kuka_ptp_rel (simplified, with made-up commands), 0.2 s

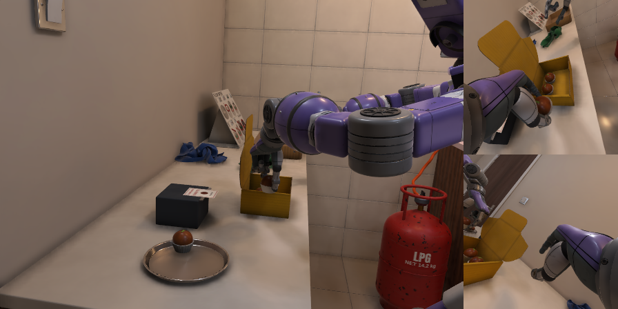R joints 108 66 -97 100 -148 -17 -132, 594 -159 177, 49 56 -67, 45 50 74, 25, tips 15 19 124, 15 74 126, 6 43 74, -10 40 66. L joints 98 63 -72 109 84 -55 2, 511 179 110, -6 -6 -100, -73 69 0, 28, tips 15 -16 125, 14 -75 125, 6 -43 68, -10 -41 61. Torso joints 388. Base. Camera 176 1079 399, 43 -87 -22, -89 -45 5

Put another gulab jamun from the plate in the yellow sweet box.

R: GRIP(24.4)
L: PTP_REL {A1 1.80, A2 -6.70, A3 -1.43, A4 -0.10, A5 -5.27, A6 -1.53, A7 7.74}
L: GRIP(12.9)
